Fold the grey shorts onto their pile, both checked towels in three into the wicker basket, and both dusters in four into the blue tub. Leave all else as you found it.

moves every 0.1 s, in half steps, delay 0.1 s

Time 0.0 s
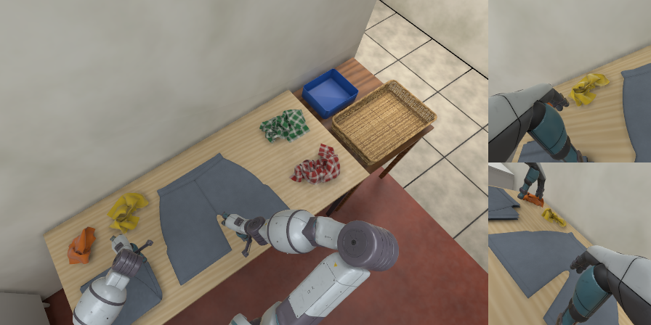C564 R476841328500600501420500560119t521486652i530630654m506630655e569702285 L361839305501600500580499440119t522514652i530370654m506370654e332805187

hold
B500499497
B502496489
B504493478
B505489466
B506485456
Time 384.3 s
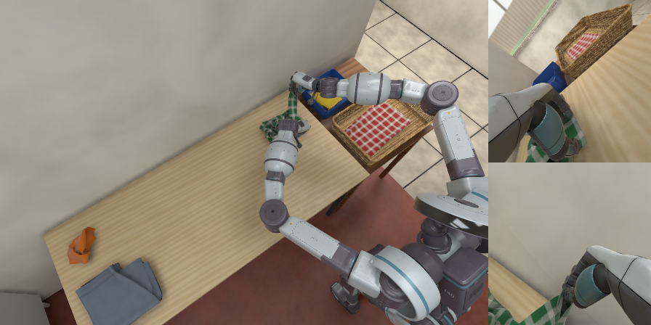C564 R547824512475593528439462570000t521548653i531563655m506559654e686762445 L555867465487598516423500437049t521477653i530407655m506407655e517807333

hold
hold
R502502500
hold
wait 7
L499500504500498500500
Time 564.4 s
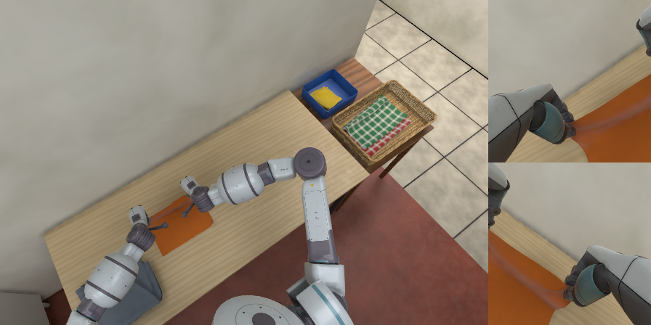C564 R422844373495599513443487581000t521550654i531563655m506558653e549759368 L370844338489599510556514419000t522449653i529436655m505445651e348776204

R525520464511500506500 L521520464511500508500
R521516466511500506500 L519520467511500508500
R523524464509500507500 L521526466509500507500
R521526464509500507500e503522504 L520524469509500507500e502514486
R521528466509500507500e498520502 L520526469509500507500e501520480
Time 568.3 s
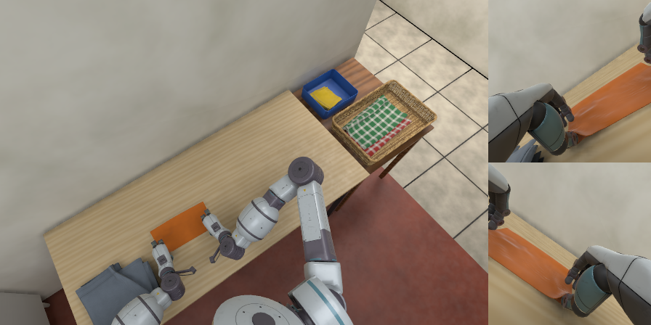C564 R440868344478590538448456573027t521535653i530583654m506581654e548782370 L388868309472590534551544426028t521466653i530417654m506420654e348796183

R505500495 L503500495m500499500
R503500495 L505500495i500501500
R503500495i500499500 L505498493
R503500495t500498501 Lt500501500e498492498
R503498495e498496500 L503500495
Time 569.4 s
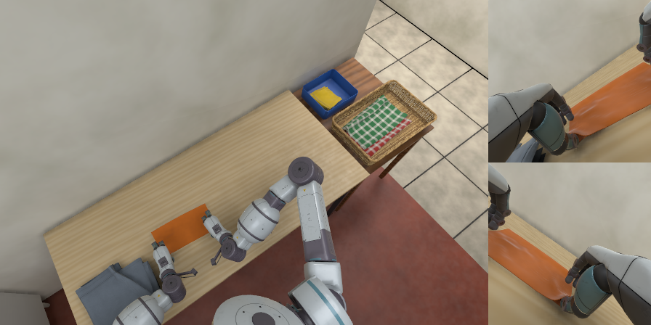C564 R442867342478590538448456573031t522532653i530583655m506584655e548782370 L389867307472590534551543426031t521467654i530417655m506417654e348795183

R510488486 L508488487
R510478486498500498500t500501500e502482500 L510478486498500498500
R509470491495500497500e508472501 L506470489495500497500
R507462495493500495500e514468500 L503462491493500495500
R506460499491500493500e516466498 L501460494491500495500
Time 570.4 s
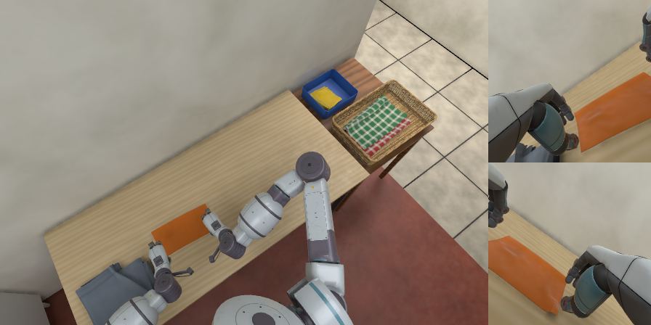C564 R444853339485595528445469577030t521533653i530583655m506584655e554770370 L390853303479595524554532422031t521467654i530416655m506417654e348786178

R500468512491500493500e518466497 L489468506489500494500
R498472512491500493500 L489472506491500493500
R498478510491500495500 L491478505493498495500
R497488507 L494488503
L498496502498500500500
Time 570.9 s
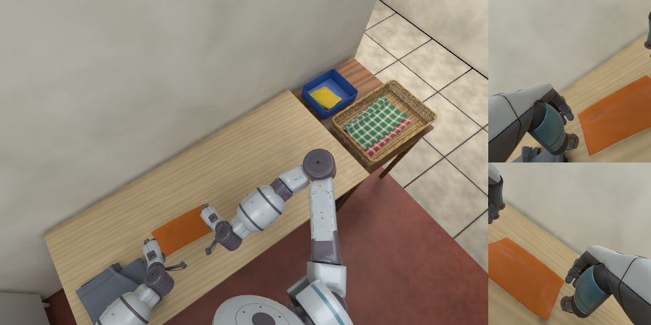C564 R444846342491598519443479580030t521533653i530583655m506584655e559763369 L388846304485598516556521420031t521467654i530416655m506417654e348781178

hold
R500500500
Rt500499500i500502500m500501500 Lt500501500i500499500m500498500
R500500500500496498500t500495500i500505500m500504500 L498500502500504500500t500505500i500495500m500495500
R500500500500492498500t500492500i500508500m500508500 L497500505500508498500t500508500i500492500m500492500e500488490
R500500500498488498500t500490500i500510500m500510500 L493498507498514498500t500510500i500490500m500490500e502488488
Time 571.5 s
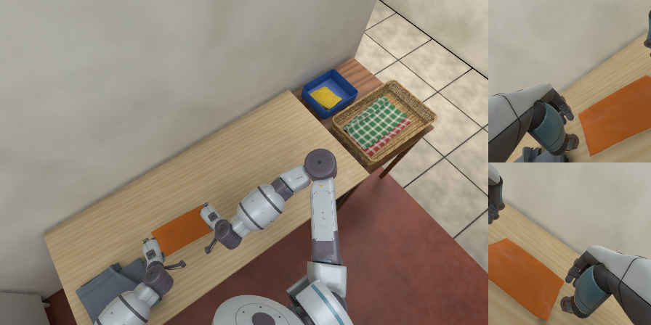C564 R444845342491598518443480579034t521531653i530585655m506585655e559763369 L388845305485598515555521419034t521469654i530415655m506415654e348780178

R502500500498484498500t500489500i500511500m500511500 L493498509498518498500t500511500i500490500m500489500
R500498502498480498500t500489500i500511500m500511500 L492498511498522498500t500511500i500489500m500489500
R500500502498478498500t500492500e536490497 L492500511498524498500
R500500502496476499500 L490500512498526498500
R500500500496474499500 L490500514495528497500
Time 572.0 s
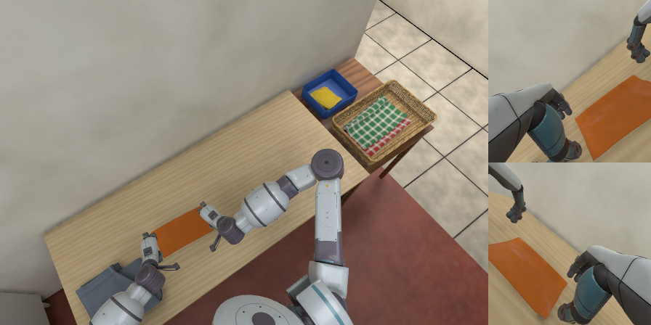C564 R444845342491598516431482570065t521516654i530601655m506601655e566762368 L386845307489598515541518411066t521485654i530399655m506399654e348778174

R500498500496474499500 L488498516495528497500e500486488
R500500502495474497500 L490500516497528496500e501482492
R498500502495474497500 L490500514498528498500e501486494
R498498500496474499500 L488498514498528498500
R498500498496474499500 L490502514495528497500
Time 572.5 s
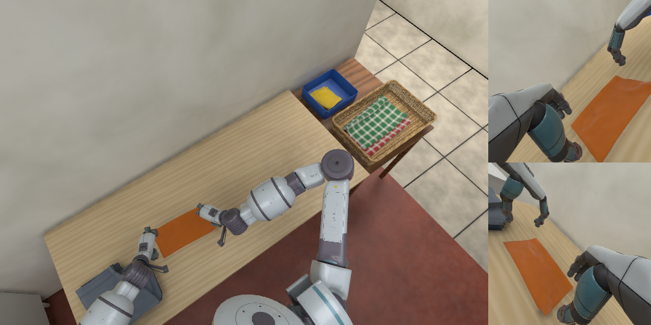C564 R444845342490599510415487552068t521514654i530602655m506602655e574760367 L384845311494599513516514402068t521486654i530398655m506398654e348776172

R500502500497474496500 L490502516495528497500
R498500502497474496500 L491498518497528496500
R500500500495474497500e511480494 L490498516498528498500
R498500500496474499500 L490500514496528499500
R498500500496474499500 L490500514496528499500
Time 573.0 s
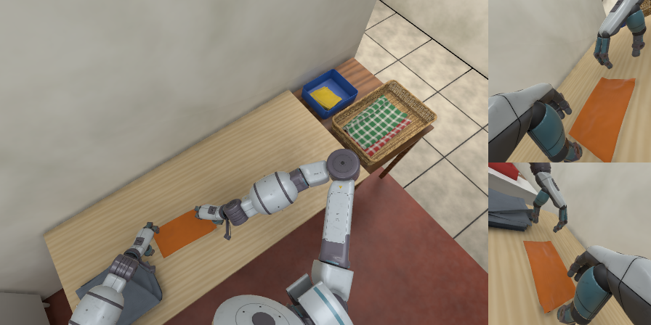C564 R444845342492600505405490530068t521514654i530602655m506602655e578756365 L381845315499599511491511401068t521486654i530398655m506398654e348773175

R498502500495474497500 L491500518496528499500
R496500499497474496500e493478497 L491500518496528499500
R494502499499474496500e494494501 L493500519496528501500
R491502497499474496500 L495502521498528502500e498500537
R489504496499474496500e484506504 L498504525498528502500
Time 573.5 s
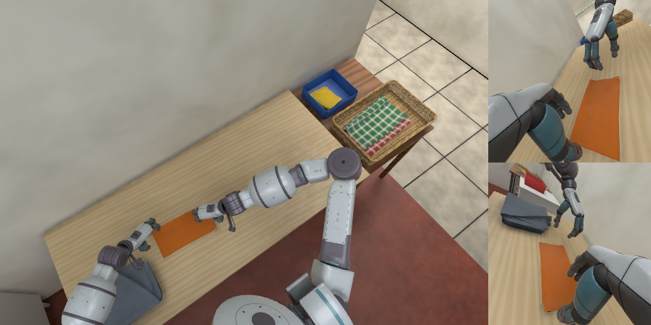C564 R443845341493600501400493506068t521514654i530602655m506602655e577752365 L379845319502600507466507406068t521486654i530398655m506398654e348773182

R487504494499474496500e483516507 L500504526496528503500
R487510492499474496500e479516507 L502508526496528503500
R484508490502474498500e475508506 L503506530496528503500
R482508489502474498500 L504510528496528501500
R480508489499474496500 L508508527496528501500
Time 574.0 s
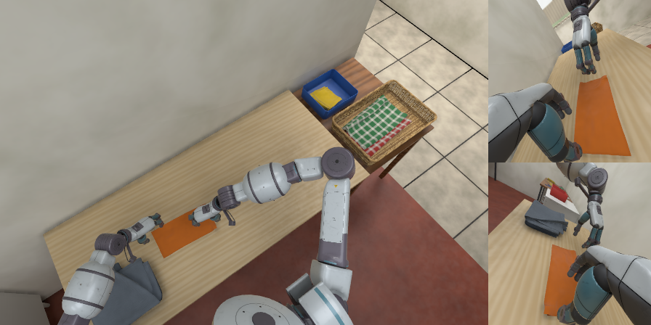C564 R440847340497600500402497482068t521514654i530602655m506602655e572754366 L379847326502600504442504418068t521486654i530398655m506398654e347775194

R478512489499474496500 L512512526496528503500
R478514487499474496500 L516512528497528505500
R473514484499478496500 L522514525496526503500e508504551
R467516483500482498500 L528514524498524502500e508504551
R454524475502486500500e439516501 L541522528498520502500e510508551
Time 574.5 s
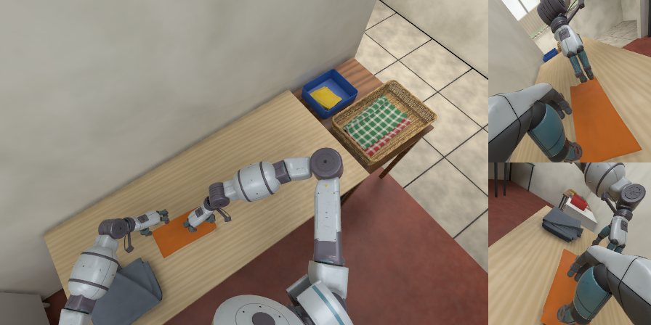C564 R434850336500600500408500460068t521514654i530602655m506602655e562759368 L383850333501600501423501436068t521486654i530398655m506398654e349778209

R445538468500490498500e422518506 L556536534498516500500e511516559
R436534467500492500500e419514502 L561534541500512500500e515514560
R443544468500492500500e426524495 L560544537500512500500e515520556
R456542476 L549542531500508502500
R471540484500498500500 L535542519500504502500
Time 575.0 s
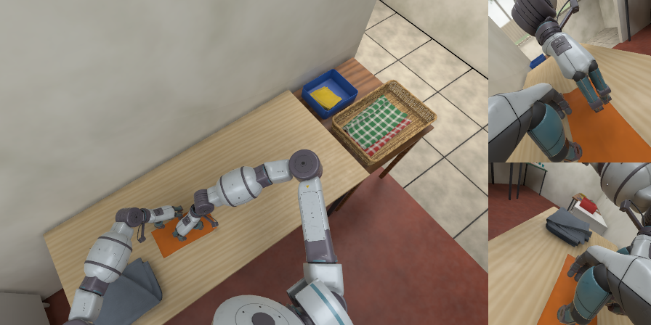C564 R419859329501600500413501451068t521514654i530602655m506602655e543764369 L397858342500600500415500448068t521486654i530398655m506398654e352782224

R480528491 L522530513502502500500
R489526492 L515528506
R493516497 L509516503
L502506500500500500500
R500500500 L500500500
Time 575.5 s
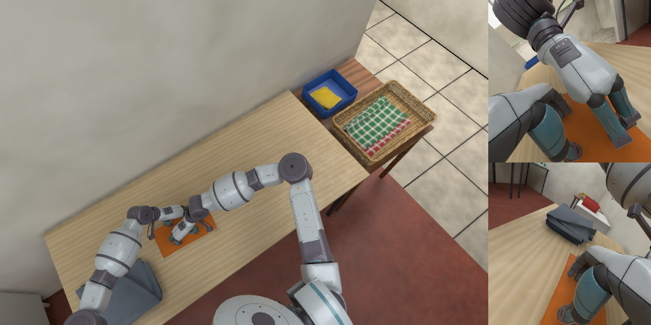C564 R414867326502600500413502450068t521514654i530602655m506602655e536769368 L403866345500600500413500450068t521486654i530398655m506398654e354786229

hold
hold
R500502500 L500504500
R500506502 L500506500
R500510502 L498510500
